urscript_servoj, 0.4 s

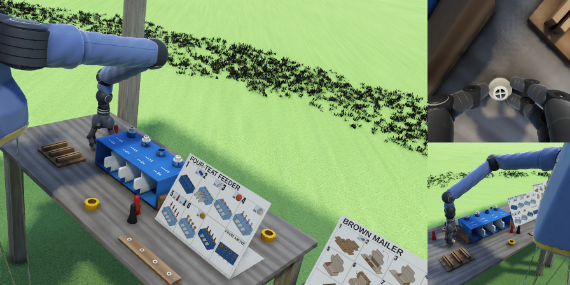R joints 82 21 -117 81 -59 -4 50, 798 -93 34, 0 0 -100, -19 98 0, 30, tips 0 -27 176, 15 27 178, -15 25 178. Torso joints 885. Base. Camera -1003 -1114 1093, 88 22 -43, 31 -94 14
servoj([1.4238, 0.3648, -2.0375, 1.4189, -1.0345, -0.0706, 0.8809])
rq_move(204)
set_thumb([0.000, -0.027, 0.176])
set_index([0.015, 0.027, 0.178])
set_middle([-0.015, 0.025, 0.178])
set_torso([0.885])
set_base([0.000, 0.000, 0.0000])

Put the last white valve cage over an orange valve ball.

servoj([1.5304, 0.4134, -2.0034, 1.5389, -1.1182, -0.0316, 0.9387])
rq_move(228)
set_thumb([0.000, -0.018, 0.174])
set_index([0.015, 0.020, 0.176])
set_middle([-0.015, 0.018, 0.176])
